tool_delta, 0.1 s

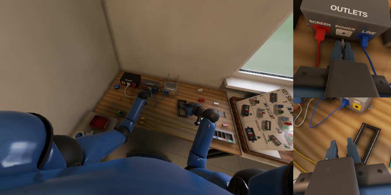R 273 632 380, -33 67 67, 90 0 44, 25. L 18 741 613, 22 64 74, 96 0 -28, 10. Base. Camera 789, 0 81 59, 100 0 0

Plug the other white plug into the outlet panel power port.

R500500500 L505500505500495500490 B500500500
